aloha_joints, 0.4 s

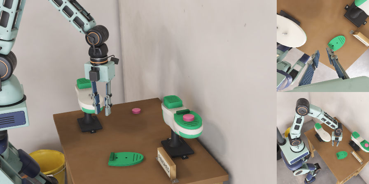R joints 12 15 -19 121 7 46 -85, 369 -187 186, -1 1 -100, 76 -65 -1, 31. Torso joints 335. Camera 81 -1742 876, 25 89 -37, 96 -28 -5
[0.213, 0.259, -0.329, 2.116, 0.123, 0.796, -1.478, 0.22, 0.335]

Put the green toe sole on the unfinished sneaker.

[0.403, 0.472, -0.242, 2.074, 0.183, 0.618, -1.888, 0.22, 0.335]
